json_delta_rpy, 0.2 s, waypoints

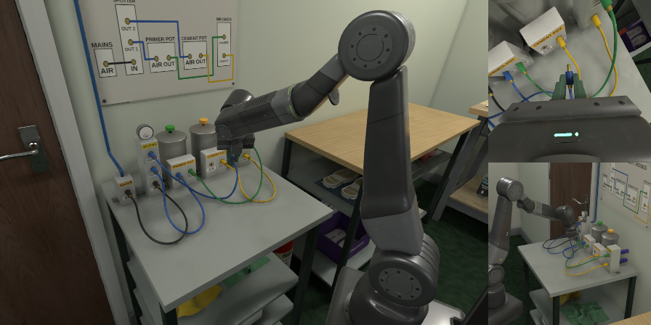R 574 -191 966, 26 -34 -90, -79 -62 0, 13. Camera 180 517 1398, 39 -78 -48, -89 -46 4

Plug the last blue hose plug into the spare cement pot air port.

{"arm": {"position": {"x": 24.9, "y": -0.1, "z": -20.5}, "rotation": {"roll": -0.1, "pitch": -0.4, "yaw": 9.8}, "grip": 0.00}}
